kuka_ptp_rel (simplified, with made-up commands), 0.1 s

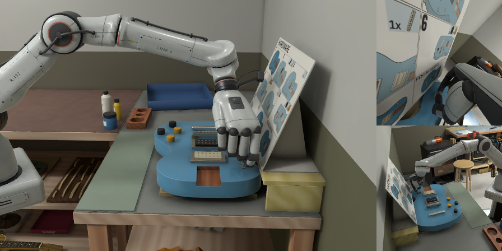R joints 32 42 63 -63 84 66, 606 -491 71, 0 -1 -100, -35 -94 1, 0, tips 25 52 153, 26 80 156, 9 64 89, -14 61 79, -31 59 72. Torso joints 429. Base. Camera -5 -1145 512, 52 78 -35, 83 -56 0

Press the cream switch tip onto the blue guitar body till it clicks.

GRIP(0.6)
